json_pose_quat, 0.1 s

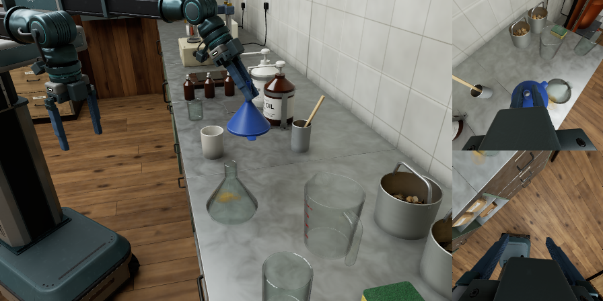R 685 -148 213, 0 0 -100, 0 -100 0, 80. L 951 168 259, 59 1 -81, 1 -100 -1, 17. Camera 1376 -565 581, -49 71 -50, 83 55 -3
{"right": {"position": [0.685, -0.148, 0.213], "rotation": [0.000, 1.000, 0.000, -0.001], "gripper": 0.080}, "left": {"position": [0.951, 0.168, 0.259], "rotation": [0.003, -0.950, -0.002, -0.311], "gripper": 0.017}}

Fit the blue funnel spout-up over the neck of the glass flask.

{"left": {"position": [0.965, 0.113, 0.260], "rotation": [-0.007, -0.950, 0.027, -0.311], "gripper": 0.011}}
